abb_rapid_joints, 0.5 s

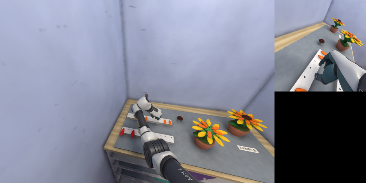R joints 47 -8 48 -45 -97 110, 603 -266 84, 20 -6 -98, -25 -97 0, 15, tips 15 26 125, 15 68 126, 7 43 74, -10 40 65, -21 39 59. Torso joints 393. Base. Head -10 31. Camera 88 -18 678, 84 -15 -53, -17 -99 0
MoveAbsJ [47.0,-8.4,48.0,-44.9,-96.6,110.3], vmax, fine, tool0;
g_MoveTo 15.0;
Set_thumb [14.7,25.7,124.7];
Set_index [15.2,67.9,125.6];
Set_middle [6.6,43.4,73.9];
Set_ring [-9.9,40.5,65.5];
Set_little [-20.9,38.6,59.2];
Set_torso [393.4];
Set_base [0.0,0.0,0.0];
Set_head [-9.9,30.9];

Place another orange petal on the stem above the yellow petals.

MoveAbsJ [46.5,-8.0,49.1,-44.2,-96.8,109.8], vmax, fine, tool0;
g_MoveTo 15.1;
Set_thumb [14.7,25.8,124.7];
Set_index [15.2,68.0,125.6];
Set_middle [6.6,43.5,74.2];
Set_ring [-10.0,40.4,65.2];
Set_little [-20.6,38.6,59.2];
Set_base [-6.9,-24.1,-3.6];
Set_head [-9.8,30.9];
